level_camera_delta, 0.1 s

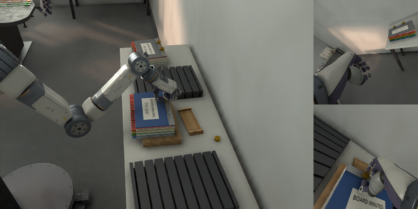R 45 722 860, 3 100 -1, 100 -3 2, 16, tips 17 25 107, 17 68 107, 7 44 74, -10 41 66, -21 39 59. L -545 535 1318, 12 98 13, -67 17 -73, 10, tips 15 -35 124, 21 -59 126, 4 -60 125, -12 -60 121, -28 -62 109. Base. Camera 818, 0 65 76, 100 0 0

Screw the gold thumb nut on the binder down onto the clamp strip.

R502499500501442500500t501500500i500500500m500500500r500500499l500500500 L500500500500500500501t500500500i500500500m500500500r500500500l500500500
